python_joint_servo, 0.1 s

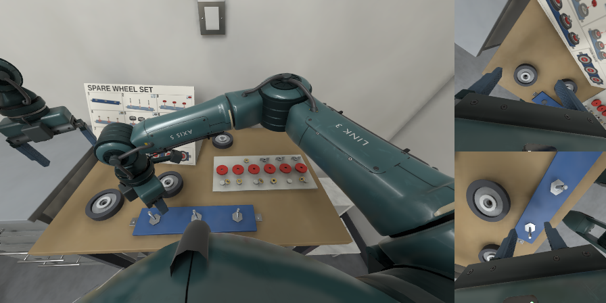R joints 95 -9 -98 88 -85 81 -29, 337 140 95, 0 1 -100, -81 -58 0, 56. L joints 107 62 -102 92 -81 93 -130, 478 365 181, 0 -1 -100, 35 -93 1, 110. Torso joints 402. Base. Head -10 45. Camera 109 -13 483, 70 -12 -70, -17 -99 0
right.servo_j([1.649, -0.166, -1.718, 1.533, -1.487, 1.407, -0.508])
right.gripper.move(0.056)
left.servo_j([1.873, 1.082, -1.787, 1.597, -1.420, 1.618, -2.275])
left.gripper.move(0.110)
torso.move(0.402)
base.move(0.000, 0.000, 0.000)
head.move(-0.172, 0.781)

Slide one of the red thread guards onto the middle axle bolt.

right.servo_j([1.665, 0.022, -1.722, 1.675, -1.492, 1.406, -0.572])
